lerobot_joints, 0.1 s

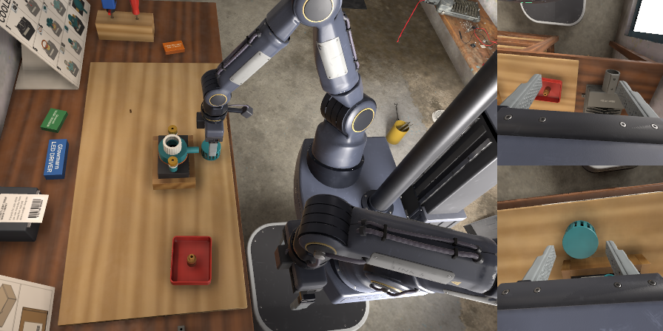R joints -20 30 -29 116 -11 35 4, 404 -242 80, 0 -1 -100, 2 100 -1, 73. L joints -27 -9 -8 115 -20 81 23, 296 217 299, 0 0 -100, 0 100 0, 110. Torso joints 513. Base. Camera 490 411 1013, -17 -51 -84, -99 12 12
{"right_j1.pos": -19.6, "right_j2.pos": 30.4, "right_j3.pos": -29.1, "right_j4.pos": 115.8, "right_j5.pos": -10.8, "right_j6.pos": 35.1, "right_j7.pos": 4.1, "right_grip.pos": 67, "left_j1.pos": -26.9, "left_j2.pos": -9.2, "left_j3.pos": -8.2, "left_j4.pos": 115.1, "left_j5.pos": -20.5, "left_j6.pos": 81.4, "left_j7.pos": 23.3, "left_grip.pos": 100, "t1.pos": 513.3, "forward.pos": 0.0, "left.pos": 0.0, "turn_left.pos": 0.0}

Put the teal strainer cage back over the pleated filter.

{"right_j1.pos": -19.6, "right_j2.pos": 30.5, "right_j3.pos": -29.2, "right_j4.pos": 115.9, "right_j5.pos": -10.8, "right_j6.pos": 35.0, "right_j7.pos": 4.1, "right_grip.pos": 67, "left_j1.pos": -26.9, "left_j2.pos": -9.2, "left_j3.pos": -8.2, "left_j4.pos": 115.1, "left_j5.pos": -20.5, "left_j6.pos": 81.5, "left_j7.pos": 23.3, "left_grip.pos": 100, "t1.pos": 513.2, "forward.pos": 0.0, "left.pos": 0.0, "turn_left.pos": 0.0}
